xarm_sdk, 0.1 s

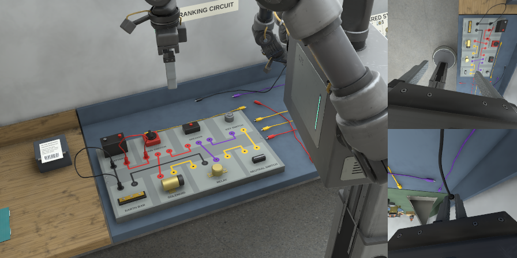R -87 -808 122, -51 -46 -73, 73 -68 -8, 13. L 450 -79 590, 0 0 -100, 0 -100 0, 110. Base. Camera 470 828 1135, -6 -78 -63, -99 12 -5
right.set_servo_cartesian([-86.9, -808.1, 121.7, -173.5, 43.0, 51.7])
right.set_gripper_position(97)
left.set_servo_cartesian([449.9, -79.0, 590.0, -179.8, 0.1, 0.2])
left.set_gripper_position(850)
base.move(0.0, 0.0, 0.0)

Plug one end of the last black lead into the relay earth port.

right.set_servo_cartesian([-37.2, -761.1, 145.8, -167.9, 38.7, 53.4])
right.set_gripper_position(2)
left.set_servo_cartesian([450.4, -79.6, 589.8, -179.8, 0.1, 0.2])
